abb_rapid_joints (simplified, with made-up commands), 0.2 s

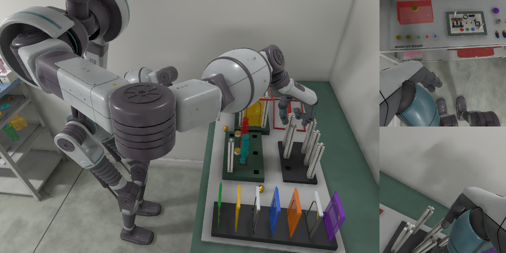R joints 108 38 -100 100 52 -69 77, 801 -109 1050, 3 -1 -100, 100 -9 3, 23, tips 21 28 153, 22 88 155, 9 54 93. L joints -13 8 2 138 27 -108 38, 233 135 786, -56 -50 -66, -69 -16 71, 119, tips 21 14 152, 30 -130 154, 6 -130 154. Torso joints 523. Base. Camera 600 -828 1635, -17 74 -65, 98 16 -7
T_ROB_R: MoveAbsJ [108.2,38.4,-100.0,99.5,51.8,-68.5,76.8], v10, fine, tool0;
T_ROB_R: g_MoveTo 23.4;
T_ROB_R: Set_thumb [21.4,27.6,153.4];
T_ROB_R: Set_index [22.3,88.4,154.6];
T_ROB_R: Set_middle [8.8,54.5,92.7];
T_ROB_L: MoveAbsJ [-12.8,7.7,2.0,138.0,27.1,-107.7,37.6], v10, fine, tool0;
T_ROB_L: g_MoveTo 119.0;
T_ROB_L: Set_thumb [21.4,13.5,151.9];
T_ROB_L: Set_index [29.9,-129.6,153.6];
T_ROB_L: Set_middle [5.8,-130.1,154.5];
Set_torso [522.6];
Set_base [0.0,0.0,0.0];

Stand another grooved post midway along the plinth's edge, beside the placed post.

T_ROB_R: MoveAbsJ [106.8,37.8,-100.5,99.1,50.1,-67.8,78.0], v150, fine, tool0;
T_ROB_R: g_MoveTo 18.0;
T_ROB_R: Set_thumb [21.4,31.9,153.4];
T_ROB_R: Set_index [22.8,84.6,154.6];
T_ROB_R: Set_middle [8.0,54.2,92.7];
T_ROB_L: MoveAbsJ [-12.8,7.7,1.9,138.2,27.1,-107.7,37.6], v10, fine, tool0;
Set_base [0.1,0.0,0.0];
